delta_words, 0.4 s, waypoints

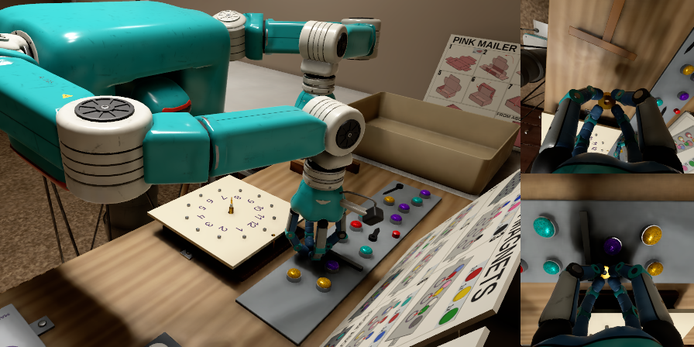R 108 402 525, -1 100 1, -100 0 -8, 11, tips 0 -14 122, 11 0 121, 0 10 121, -14 0 122. L 121 326 743, 1 100 0, 91 -1 41, 21, tips 0 16 123, 17 0 123, 0 -18 123, -17 0 123. Base. Camera 419, 3 46 89, 100 -6 0

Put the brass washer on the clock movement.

R left 7 down 1 near 8 tipaway 0 close 2t500502499i500500500m500500500r504500499 L right 0 close 15t500495498i493502498m499506497r507502497 B500500500
